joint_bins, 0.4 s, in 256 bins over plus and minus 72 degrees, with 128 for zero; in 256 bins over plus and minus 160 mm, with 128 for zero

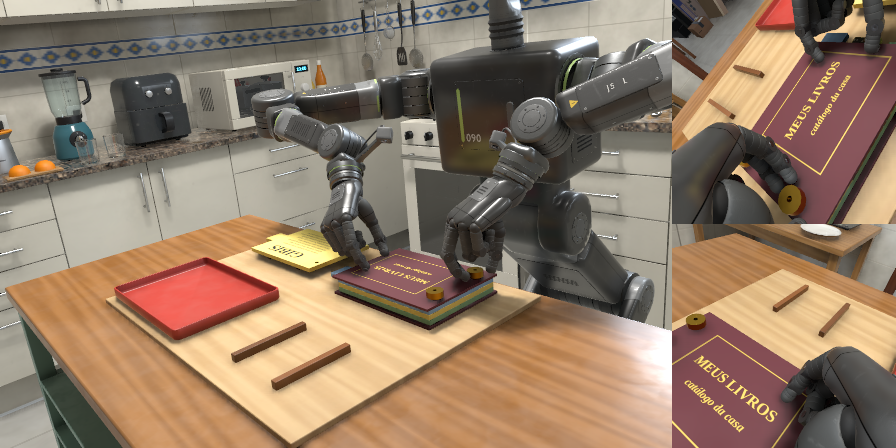R joints 95 42 -101 122 -129 46 -89, 429 -3 57, -13 45 -88, 96 27 0, 33, tips 14 14 124, 15 80 125, 6 44 74, -10 40 67, -22 39 60. L joints 129 58 -134 137 57 -45 62, 387 173 59, 0 1 -100, -87 49 1, 30, tips 15 -25 124, 24 -69 125, 6 -69 125, -10 -41 62, -22 -40 56. Torso joints 241. Base. Camera 1057 674 395, -61 -74 -29, -75 66 -12

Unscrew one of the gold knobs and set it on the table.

128 128 128 128 128 128 128 88 128 128 128 128 128 128 128 128 128 128 128 128 128 128 128 128 131 127 113 189 145 30 83 128 128 128 128 127 128 128 128 128 128 128 130 128 128 129 128 128 128 128
